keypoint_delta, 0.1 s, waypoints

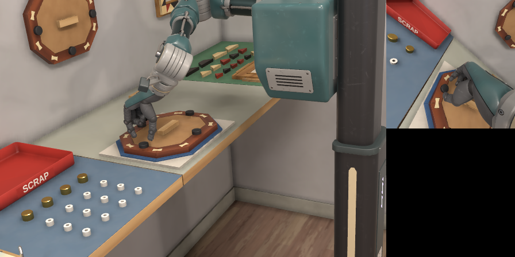R -179 512 1255, -3 100 1, -87 -3 50, 21, tips 15 22 124, 15 72 126, 6 43 74, -10 41 66, -21 39 60. Base. Camera 577, -4 38 93, 100 9 0

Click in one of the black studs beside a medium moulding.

R499496499497499503505500499t504502501i500502500m500500500r500500499l500500500 B500500500
